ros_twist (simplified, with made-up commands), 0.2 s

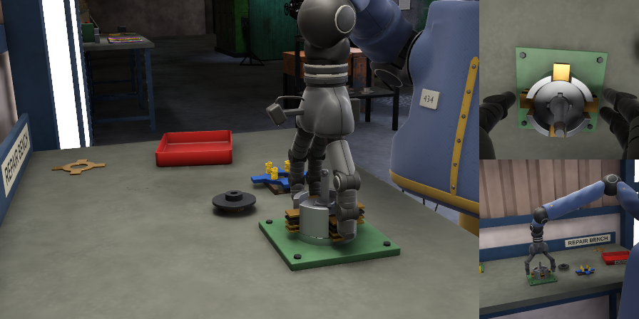R 702 272 57, 1 0 -100, -25 -97 0, 129, tips 0 -77 176, 15 75 178, -15 75 178. Base. Camera 1172 902 347, -45 -85 -27, -88 48 -4

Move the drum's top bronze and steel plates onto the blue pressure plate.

twist: {linear: {x: -0.004, y: 0.003, z: 0.010}, angular: {x: 0.00, y: -0.04, z: -0.04}}
gripper: {position: 0.130}
thumb: {thumb_x: 0.000, thumb_y: 0.000, thumb_z: 0.000}
index: {index_x: 0.000, index_y: 0.000, index_z: 0.000}
middle: {middle_x: 0.000, middle_y: 0.000, middle_z: 0.000}
cmd_vel: {linear: {x: 0.000, y: 0.000}, angular: {z: 0.00}}
